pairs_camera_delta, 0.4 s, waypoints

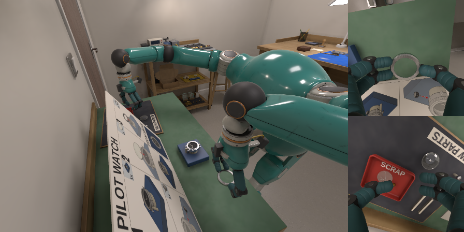R -207 -43 790, 5 82 57, 77 33 -54, 39, tips 0 -29 129, 12 28 131, -12 28 131. L 138 166 425, 5 82 57, 16 56 -81, 39, tips 0 29 130, 12 -28 130, -12 -28 131. Base. Camera 479, -5 -82 -57

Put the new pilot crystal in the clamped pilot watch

R: position x=+51 y=+7 z=-19 rotation rx=+1.3 ry=+19.9 rz=+13.7 grip=+1 index index_x=+0 index_y=+0 index_z=+0 middle middle_x=+0 middle_y=+0 middle_z=+0 | L: position x=+0 y=+0 z=+0 grip=-14 thumb thumb_x=+0 thumb_y=-7 thumb_z=-2 index index_x=+0 index_y=+6 index_z=-2 middle middle_x=+0 middle_y=+6 middle_z=-2 | base forward=+0 left=+0 turn_left=+0.0
